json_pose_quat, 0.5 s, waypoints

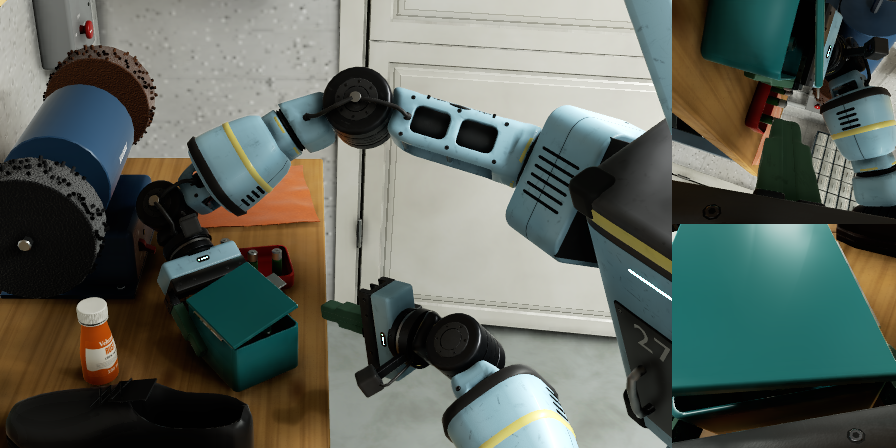R 507 -410 27, -13 85 -50, 99 15 0, 98. L 407 -321 87, 32 -92 -21, 7 -20 98, 0. Camera 854 516 758, -41 -76 -50, -89 46 2
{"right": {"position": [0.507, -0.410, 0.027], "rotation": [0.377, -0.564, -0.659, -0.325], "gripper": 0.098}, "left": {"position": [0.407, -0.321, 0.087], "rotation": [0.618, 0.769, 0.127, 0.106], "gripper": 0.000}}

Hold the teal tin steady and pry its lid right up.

{"right": {"position": [0.502, -0.388, 0.027], "rotation": [0.363, -0.591, -0.635, -0.341], "gripper": 0.088}}
